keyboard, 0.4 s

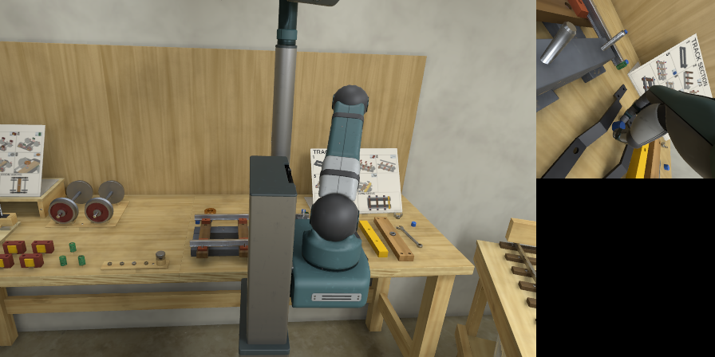R 297 721 1313, 30 95 4, -15 0 99, 5, tips 16 33 124, 16 62 125, 6 44 66. Base. Camera 781, 1 37 93, 100 -4 0

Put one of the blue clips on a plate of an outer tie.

> a62 r55 w5 q7 x5 middle 0 1 -3
